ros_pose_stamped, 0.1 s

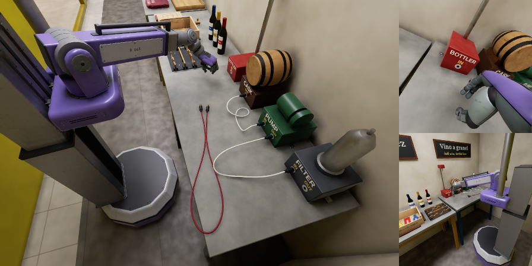R 630 185 890, 4 8 -100, 88 -48 0, 28, tips 15 26 122, 24 69 123, 6 69 122, -8 31 78, -18 32 70. Base. Camera 250 -661 1522, 21 56 -80, 94 -34 1
pose: {position: {x: 0.6298, y: 0.1851, z: 0.8901}, orientation: {x: -0.860, y: -0.508, z: -0.040, w: 0.024}}
gripper: {position: 0.0281}
thumb: {thumb_x: 0.0148, thumb_y: 0.0259, thumb_z: 0.1217}
index: {index_x: 0.0239, index_y: 0.0688, index_z: 0.1227}
middle: {middle_x: 0.0065, middle_y: 0.0691, middle_z: 0.1224}
ring: {ring_x: -0.0084, ring_y: 0.0315, ring_z: 0.0784}
little: {little_x: -0.0179, little_y: 0.0320, little_z: 0.0699}
base: {forward: 0.0000, left: 0.0000, turn_left: 0.000}

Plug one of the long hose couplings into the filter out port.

pose: {position: {x: 0.6291, y: 0.1846, z: 0.8907}, orientation: {x: -0.860, y: -0.508, z: -0.041, w: 0.024}}
gripper: {position: 0.0278}
thumb: {thumb_x: 0.0148, thumb_y: 0.0254, thumb_z: 0.1218}
index: {index_x: 0.0239, index_y: 0.0685, index_z: 0.1227}
middle: {middle_x: 0.0065, middle_y: 0.0690, middle_z: 0.1224}
ring: {ring_x: -0.0083, ring_y: 0.0314, ring_z: 0.0781}
little: {little_x: -0.0178, little_y: 0.0322, little_z: 0.0703}
base: {forward: -0.0155, left: -0.0355, turn_left: 0.000}
